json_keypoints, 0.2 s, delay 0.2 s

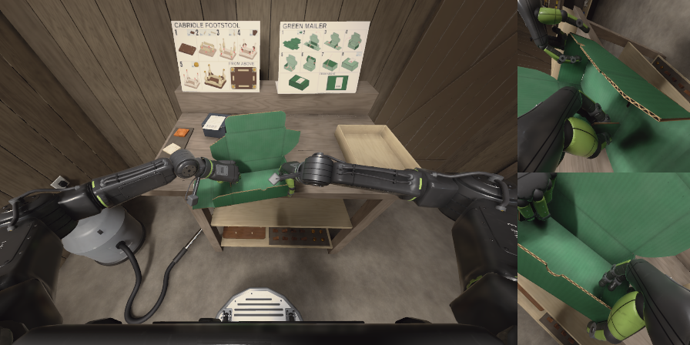R 475 -102 907, 1 2 -100, 97 23 2, 57, tips 15 11 124, 23 82 126, 3 86 125, -10 40 68, -22 39 59. L 519 106 882, 47 2 -88, -3 100 1, 0, tips 11 -38 123, 22 -50 125, 5 -49 123, -10 -43 56, -22 -42 51. Base. Head 0 49. Camera 98 -1 1410, 66 0 -75, 0 -100 0
{"right": {"points": [473.8, -103.8, 1026.6, 437.7, -110.7, 906.0, 513.0, -93.1, 907.3], "thumb": [14.9, 11.5, 124.5], "index": [23.3, 82.1, 125.8], "middle": [3.2, 85.6, 125.4], "ring": [-9.6, 39.5, 67.7], "little": [-21.6, 38.8, 59.3]}, "left": {"points": [462.0, 103.4, 987.8, 518.5, 115.8, 882.2, 519.0, 95.8, 882.1], "thumb": [11.2, -37.6, 123.5], "index": [22.1, -49.9, 124.5], "middle": [5.4, -48.6, 123.1], "ring": [-9.8, -43.0, 56.3], "little": [-21.8, -41.8, 50.8]}, "base": [0.0, 0.0, 0.000], "head": [-0.002, 0.851]}

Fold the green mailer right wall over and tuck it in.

{"right": {"points": [468.3, -99.7, 1025.3, 431.0, -108.1, 904.9, 507.7, -89.6, 905.7], "thumb": [14.9, 10.4, 124.5], "index": [23.3, 82.3, 125.8], "middle": [0.9, 85.9, 125.4], "ring": [-10.7, 40.6, 68.1], "little": [-21.2, 38.9, 58.8]}, "left": {"points": [462.2, 103.5, 977.7, 516.7, 116.4, 871.1, 517.1, 96.4, 870.8], "thumb": [20.9, -78.1, 99.7], "index": [18.4, -30.9, 114.2], "middle": [4.7, -32.4, 112.5], "ring": [-9.9, -42.9, 56.5], "little": [-21.4, -41.8, 50.7]}, "base": [0.0, 0.1, 0.000], "head": [0.000, 0.848]}
